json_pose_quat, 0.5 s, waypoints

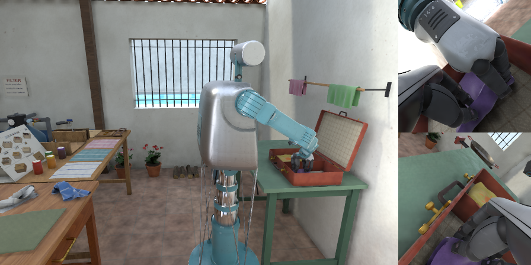R 450 95 55, 0 0 -100, 1 100 0, 3, tips 15 32 125, 22 50 126, 5 52 126. L 523 95 54, 0 0 -100, 1 100 0, 1, tips 16 -33 125, 22 -50 126, 4 -48 126. Base. Camera -269 -1193 682, 9 96 -27, 100 -9 0
{"right": {"position": [0.450, 0.095, 0.055], "rotation": [0.000, -0.004, -1.000, 0.000], "gripper": 0.003, "thumb": [0.015, 0.032, 0.125], "index": [0.022, 0.050, 0.126], "middle": [0.005, 0.052, 0.126]}, "left": {"position": [0.523, 0.095, 0.054], "rotation": [0.000, 0.005, 1.000, -0.002], "gripper": 0.001, "thumb": [0.016, -0.033, 0.125], "index": [0.022, -0.050, 0.126], "middle": [0.004, -0.048, 0.126]}, "base": [0.000, 0.000, 0.000]}

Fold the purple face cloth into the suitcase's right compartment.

{"right": {"position": [0.450, 0.103, 0.044], "rotation": [-0.004, -0.004, -1.000, 0.001], "gripper": 0.000, "thumb": [0.018, 0.064, 0.112], "index": [0.018, 0.029, 0.116], "middle": [0.005, 0.041, 0.120]}, "left": {"position": [0.523, 0.103, 0.043], "rotation": [-0.003, 0.005, 1.000, 0.003], "gripper": 0.000, "thumb": [0.019, -0.064, 0.112], "index": [0.018, -0.029, 0.115], "middle": [0.005, -0.038, 0.120]}}
